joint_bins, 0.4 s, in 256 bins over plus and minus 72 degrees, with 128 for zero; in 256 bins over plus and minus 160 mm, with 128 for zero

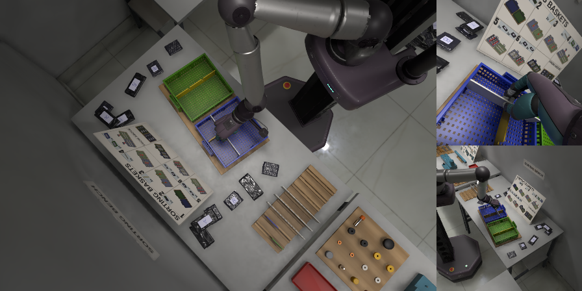R joints 27 77 25 115 3 -46 -38, 479 30 844, 5 1 -100, 99 11 5, 0, tips 15 39 124, 24 52 125, 7 53 125, -10 43 56, -22 42 51. Torso joints 866. Base. Camera 607 217 1972, -7 -15 -99, -89 45 0

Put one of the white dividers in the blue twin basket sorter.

127 136 126 122 124 126 129 0 128 126 129 129 129 128 128 128 128 128 128 128 128 128 128 128 128 128 128
